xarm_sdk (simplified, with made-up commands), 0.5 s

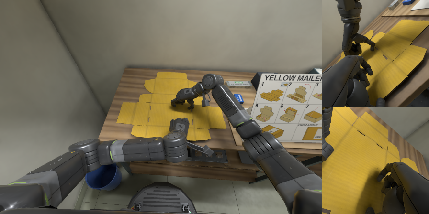R 526 -99 829, 3 0 -100, 20 98 1, 40, tips 13 10 115, 15 85 116, 6 44 75, -10 40 66, -21 39 60. L 364 -85 841, 19 -5 -98, -95 24 -20, 35, tips 17 -11 109, 16 -78 107, 6 -44 74, -10 -40 66, -22 -39 60. Base. Head 2 50. Camera 73 2 1402, 62 2 -78, 3 -100 0
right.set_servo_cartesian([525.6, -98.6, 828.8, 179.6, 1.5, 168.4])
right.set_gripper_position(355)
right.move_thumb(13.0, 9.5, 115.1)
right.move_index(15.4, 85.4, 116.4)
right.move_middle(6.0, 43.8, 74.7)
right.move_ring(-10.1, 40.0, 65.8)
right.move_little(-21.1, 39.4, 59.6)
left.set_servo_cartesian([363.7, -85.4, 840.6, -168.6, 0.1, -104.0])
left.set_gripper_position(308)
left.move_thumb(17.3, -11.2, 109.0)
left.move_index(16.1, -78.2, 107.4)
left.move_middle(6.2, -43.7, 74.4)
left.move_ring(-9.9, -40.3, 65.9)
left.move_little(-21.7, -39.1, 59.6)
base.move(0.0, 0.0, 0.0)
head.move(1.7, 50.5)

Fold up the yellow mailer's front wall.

right.set_servo_cartesian([519.1, -98.1, 807.9, 179.9, 0.2, 168.3])
right.set_gripper_position(323)
right.move_thumb(24.8, 12.5, 116.1)
right.move_index(15.2, 83.3, 117.4)
right.move_middle(6.0, 43.8, 74.8)
right.move_ring(-10.1, 40.1, 65.4)
right.move_little(-20.8, 39.3, 59.6)
left.set_servo_cartesian([398.1, -83.8, 877.6, -168.0, 0.0, -103.7])
left.set_gripper_position(203)
left.move_thumb(13.8, -21.8, 102.7)
left.move_index(16.0, -77.5, 107.3)
left.move_middle(6.2, -43.4, 74.1)
left.move_ring(-10.0, -39.9, 66.0)
left.move_little(-21.0, -39.1, 59.6)
base.move(0.2, -0.1, 0.0)
